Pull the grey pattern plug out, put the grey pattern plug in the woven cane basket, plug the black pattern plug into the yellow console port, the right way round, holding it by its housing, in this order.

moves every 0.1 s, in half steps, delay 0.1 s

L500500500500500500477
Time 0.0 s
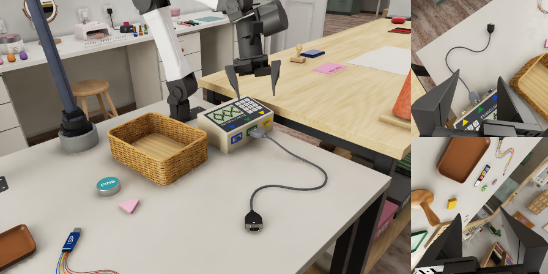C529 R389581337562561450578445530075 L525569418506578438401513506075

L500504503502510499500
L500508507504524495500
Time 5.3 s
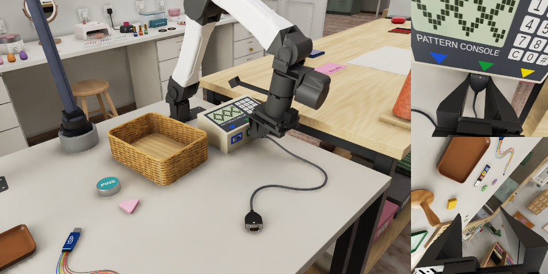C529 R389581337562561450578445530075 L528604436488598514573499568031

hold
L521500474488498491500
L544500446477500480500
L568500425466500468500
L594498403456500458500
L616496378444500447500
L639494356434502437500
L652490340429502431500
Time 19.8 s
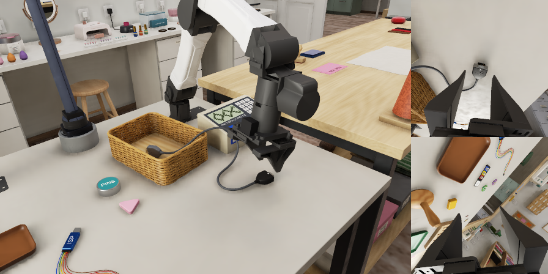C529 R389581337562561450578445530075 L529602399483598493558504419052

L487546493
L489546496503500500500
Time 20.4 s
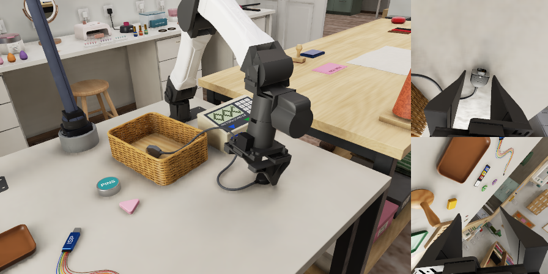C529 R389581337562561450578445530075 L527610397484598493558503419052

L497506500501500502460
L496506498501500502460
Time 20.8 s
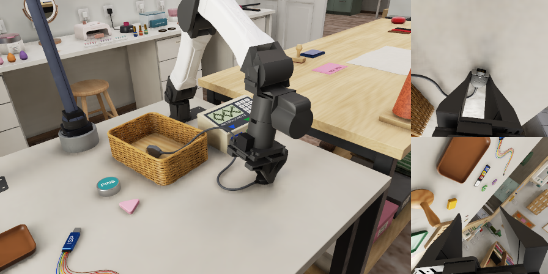C529 R389581337562561450578445530075 L528610397484598493558504419031

L494506499501500502500
L496506501
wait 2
L497488500501484502500
L498472501503468500500
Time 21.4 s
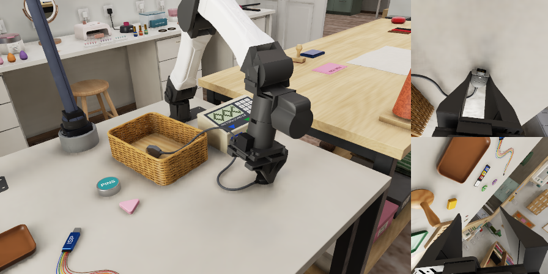C529 R389581337562561450578445530075 L528610397484598493559504419031

L502462506502460499500
L511460514499456498500
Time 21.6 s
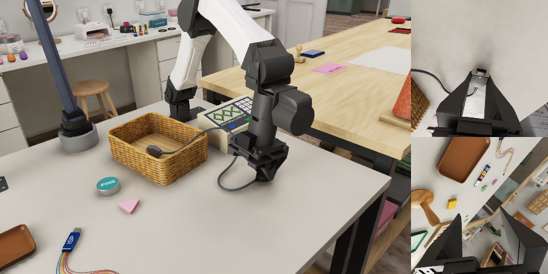C529 R389581337562561450578445530075 L527608398484598492568505427031

L517462522499456498500
L523464530499456498500
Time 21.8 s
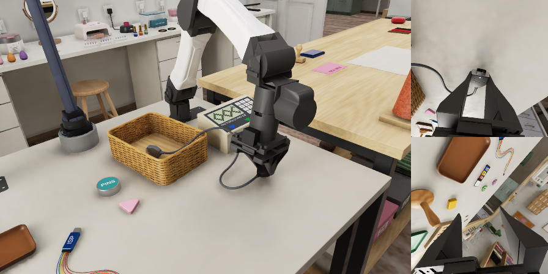C529 R389581337562561450578445530075 L528605400486599490577505437031

L525470536499456498500
L525476539499456498500
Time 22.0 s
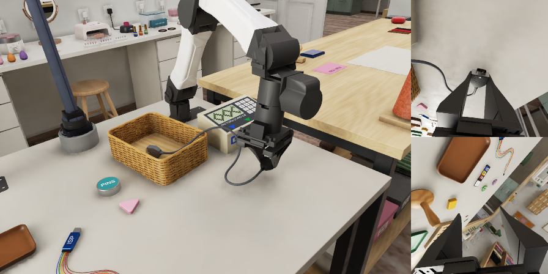C529 R389581337562561450578445530075 L531602402487599489586505448031

L524484545502454499500
L522492546502456499500
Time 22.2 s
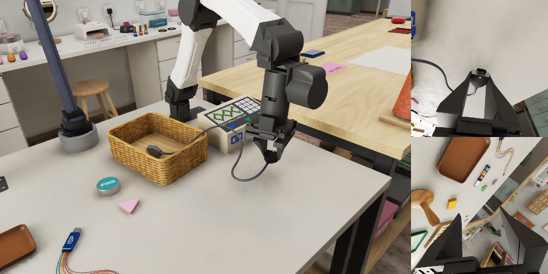C529 R389581337562561450578445530075 L533600406490599487592504461031

L524498545502456499500
L527498545500456497500
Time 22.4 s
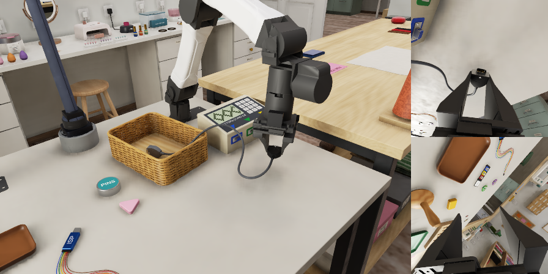C529 R389581337562561450578445530075 L535600410492599486597505475031

L528498544500454497500
L527496545499454498500
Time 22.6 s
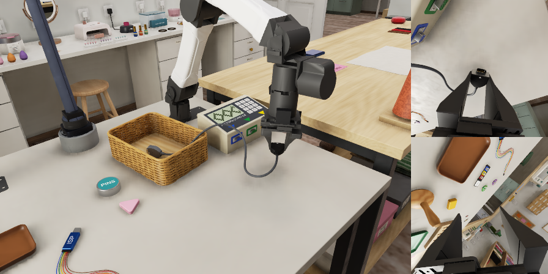C529 R389581337562561450578445530075 L538601414494599486599504489031

L524498542499456498500
L524498542500456497500
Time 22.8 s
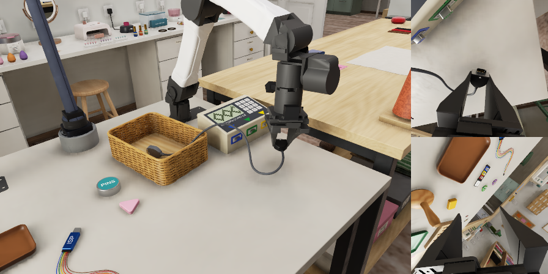C529 R389581337562561450578445530075 L539601417496599485600504500031

L522498541502456499500
L520498543502456499500
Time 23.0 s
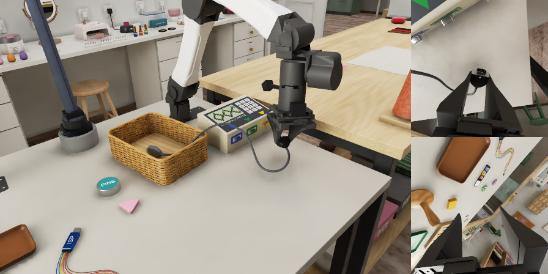C529 R389581337562561450578445530075 L542601422499599485598503518031

L520498543499456498500
L520498545499456498500
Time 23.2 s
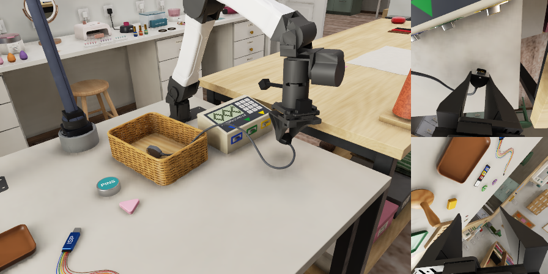C529 R389581337562561450578445530075 L544601425501599486596504528031

L517500545500454497500
L508502547500456497500
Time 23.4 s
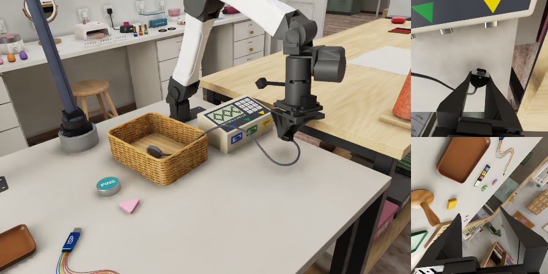C529 R389581337562561450578445530075 L546601430503599486589503545031

L494506545500458497500
L480506543500464497500
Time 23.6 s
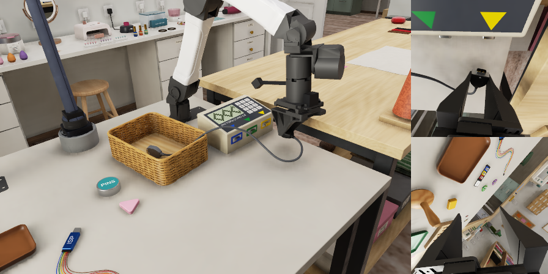C529 R389581337562561450578445530075 L546602435506599487582503557031

L475508537499476498500
L476506531
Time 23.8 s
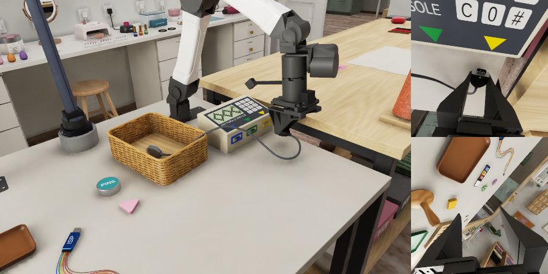C529 R389581337562561450578445530075 L544603438507599488575502566031

L486504521
hold
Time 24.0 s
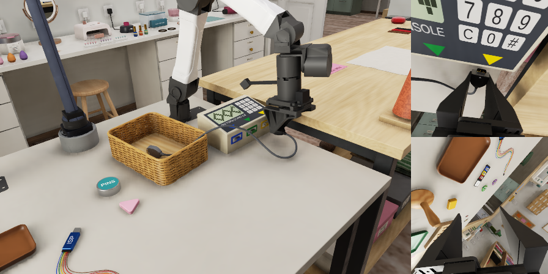C529 R389581337562561450578445530075 L542604441507599488574503567031

hold
hold
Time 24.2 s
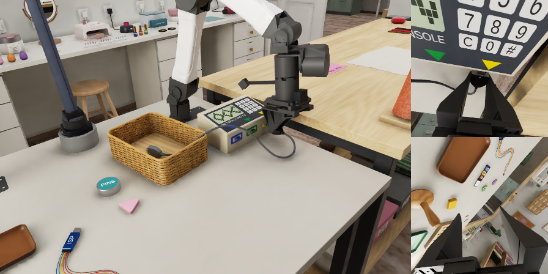C529 R389581337562561450578445530075 L541604442507599488574503567031

L502494509498496494500
L501492514497492490500
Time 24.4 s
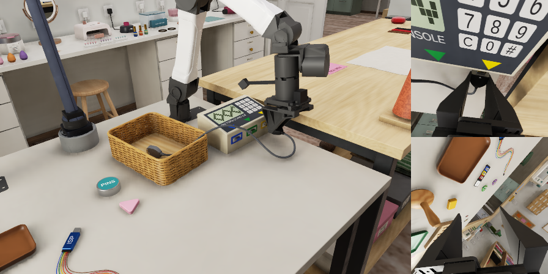C529 R389581337562561450578445530075 L541604442507599488574503568031

L499492516496494491500
L499494511
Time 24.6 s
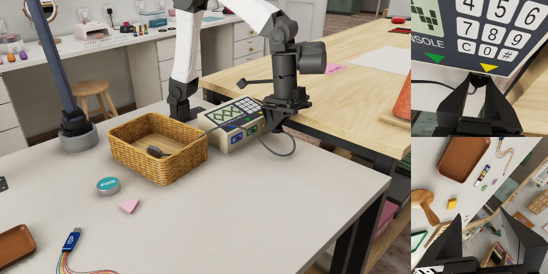C529 R389581337562561450578445530075 L541603443511599487572501569031

L499496506499500498500
L495498504
